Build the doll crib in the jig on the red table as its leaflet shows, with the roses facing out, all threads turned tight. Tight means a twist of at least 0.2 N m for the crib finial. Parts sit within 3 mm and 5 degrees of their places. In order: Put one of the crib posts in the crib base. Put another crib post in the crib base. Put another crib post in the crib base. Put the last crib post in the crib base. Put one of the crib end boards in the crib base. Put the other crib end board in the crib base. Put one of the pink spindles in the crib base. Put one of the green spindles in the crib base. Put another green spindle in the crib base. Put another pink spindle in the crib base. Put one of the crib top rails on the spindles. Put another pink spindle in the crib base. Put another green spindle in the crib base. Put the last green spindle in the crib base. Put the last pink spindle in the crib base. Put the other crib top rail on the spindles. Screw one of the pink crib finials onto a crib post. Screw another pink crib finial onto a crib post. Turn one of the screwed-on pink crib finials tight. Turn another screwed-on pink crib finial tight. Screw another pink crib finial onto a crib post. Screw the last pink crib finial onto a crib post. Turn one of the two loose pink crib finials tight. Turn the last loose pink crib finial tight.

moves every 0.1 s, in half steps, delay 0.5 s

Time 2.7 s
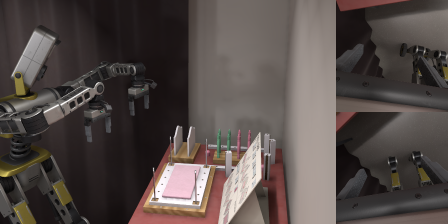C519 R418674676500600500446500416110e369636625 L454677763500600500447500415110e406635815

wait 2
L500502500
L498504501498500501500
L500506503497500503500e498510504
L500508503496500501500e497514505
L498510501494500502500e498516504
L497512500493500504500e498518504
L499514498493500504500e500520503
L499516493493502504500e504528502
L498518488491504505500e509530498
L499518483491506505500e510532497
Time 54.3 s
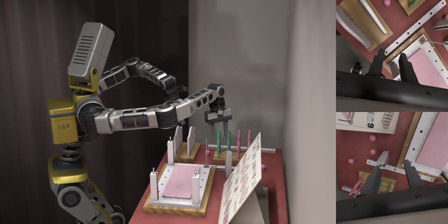C519 R549687693510599500403510478046e491642644 L507686742526596506550492414030e448626794

R508514509505538496500 L519516539501464504500
R509512511507538496500 L521516540503464503500
R509512508506538498500 L521516540504464502500
R509514508506538498500 L521518540504464502500
R509514511505538496500 L519518539504466502500
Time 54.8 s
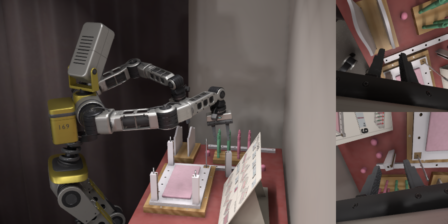C519 R552691695512599500402512514046e492644647 L513689753517598513576496435030e450629792

R509514511505538496500 L516516531504472502500e507510484
R508512509507536496500 L511512522503480500500e505504488
R509512508507536496500 L507504512502490499500
R509512508507538496500
R509514511506538498500
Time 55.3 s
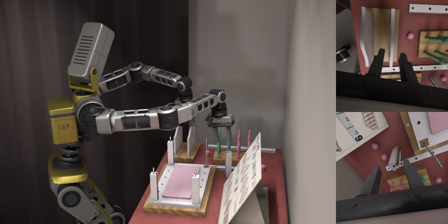C519 R554695697515599501414513549046e492646650 L518694764509598520593499464030e452633789

R509514511507538496500
R508514509507538496500
R509514508509538498500
R511512509509536498500
R509512511507536496500
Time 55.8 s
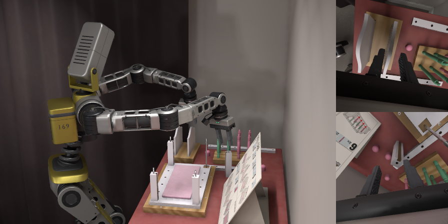C519 R556698700518598500436512576046e492648653 L520696768505597523597500476030e453634787

R508514509507538496500
R506514508509536498500
R506510508509530498500
R505506506506524498500
R503504503
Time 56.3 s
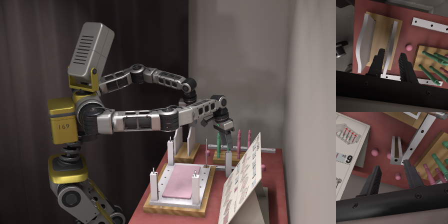C519 R559702703521598501466506594046e492650656 L520696768506597523597500475030e453634787

R501502502
R500500500500500500500
R500500500
R502502499
R508514501502500496500
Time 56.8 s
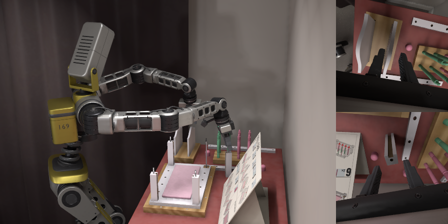C519 R560704705523597501494500600046e492651658 L520696768506597523597500475030e453634787

R514528504504498492500
R511554501
R504572499
R500570500
R500548500
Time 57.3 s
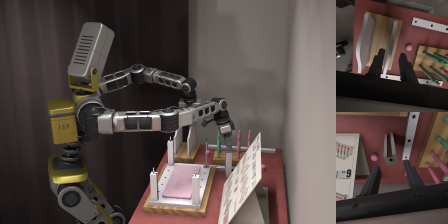C519 R561706705524597501494500600046e492652658 L520696768506597523597500475030e453634787

R500524503
hold
R500500500
R502498499500500500460
R502500499500500500460
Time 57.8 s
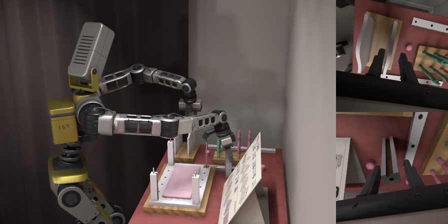C519 R563721705526596503493499600046e492659659 L520696768506597523597500475030e453634787

R500500500500500500462
hold
R500498500
R500486500
R498466501
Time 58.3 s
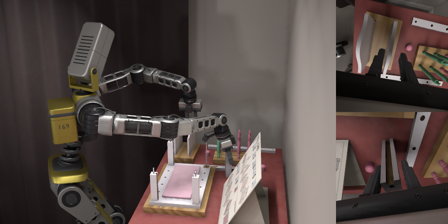C519 R563722705527596503493499600025e492660659 L520696768506597523597500475030e453634787

R496438501500502500500
R488416502500504500500
R481402503501506502500
R473400505500508503500
R464404507500510503500
R455406509500512503500
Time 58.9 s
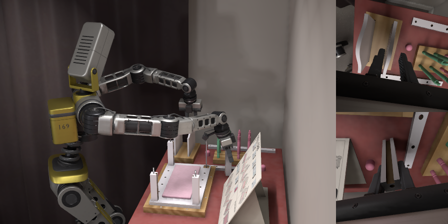C519 R562717705527596502494499600026e492656658 L520696768506597523597500475030e453634787

R447410511498516504500e493450488
R441416510498518504500e492450491
R435424513497520503500
R432436512498520504500
R442464512500516503500
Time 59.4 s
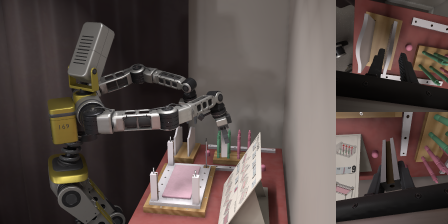C519 R555692706526597501501499600026e492644653 L520696768506597523597500475030e453634787

R461496507500510503500
R481516503498506501500
R494522502
hold
R500506500
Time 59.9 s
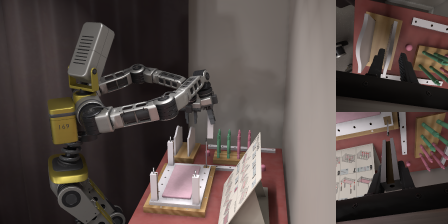C519 R539671709524597496517500598026e490634651 L520696768506597523597500475030e453634787

hold
hold
R503500497
R505500496
R504502499
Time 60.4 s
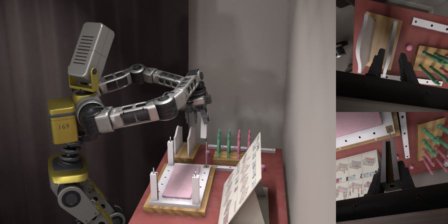C519 R535674710523597494521501598026e491635650 L520696768506597523597500475030e453634787

R503504500
R500508500
R500512500
R500528500
R500552500
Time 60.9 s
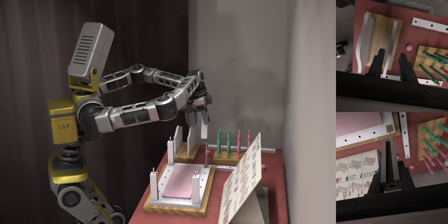C519 R536675709523597494521501598026e491635650 L520696768506597523597500475030e453634787

R500594500
R503630500 L503504500
R506504500500500500500 L503502500
hold
L503500500
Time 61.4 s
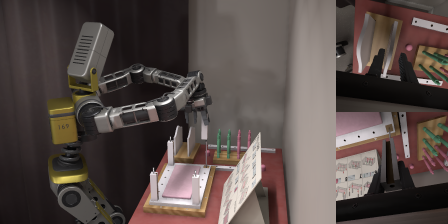C519 R536677709524597494521500598025e491637649 L520695767506597523597500475030e453634787

R500502500
hold
R500500500
R500488500
R506476498
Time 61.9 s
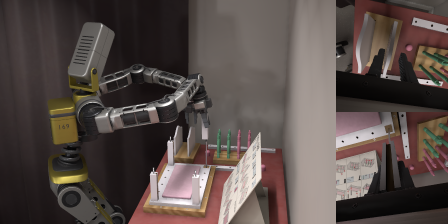C519 R536679710525597495521500598026e491637649 L520696768506597523597500475030e453634787

R532482494
R558504488
R571540485
R568566485500498500500
R559582487
R552590488
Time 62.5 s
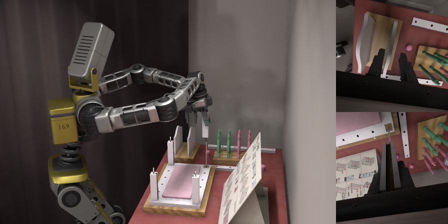C519 R539675709524597495521500598026e491636650 L520696768506597523597500475030e453634787

R544594490
R538596492
R529600494
R520600496
R512588498
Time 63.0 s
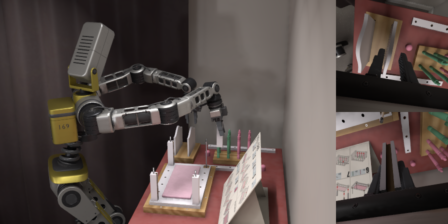C519 R556692705523597495521501598026e492644657 L520696768506597523597500475030e453634787

R506570500
R503548500
R500530500
R500514500
R500504500501500502512
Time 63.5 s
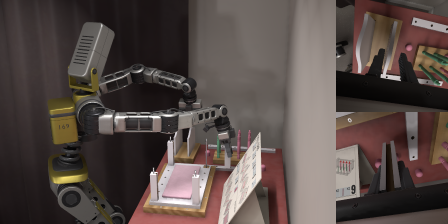C519 R562718704524597494521501598026e492657664 L520696768506597523597500475030e453634787

hold
R500502500500500500500
hold
hold
R497494500
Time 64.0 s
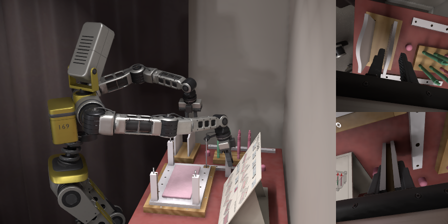C519 R563725704524597495520500598027e491661666 L520696768506597523597500475030e453634787

R493488501
R493484501
R494484500
R497490500
hold
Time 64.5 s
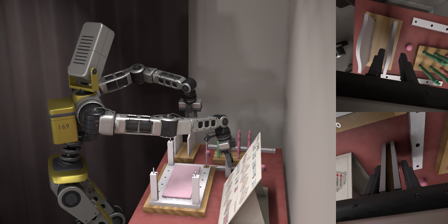C519 R563725704524597495520500598038e491661665 L520696768506597523597500475030e453634787

hold
R500500500500498500462
hold
R500500500
hold
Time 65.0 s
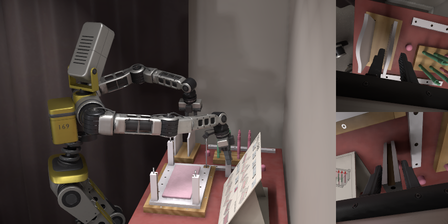C519 R561722704524597495521500598038e492659663 L520696768506597523597500475030e453634787

R500498500
R500486500
R500468500
R500438500
R498414501
R491400502
R483400504500500503500
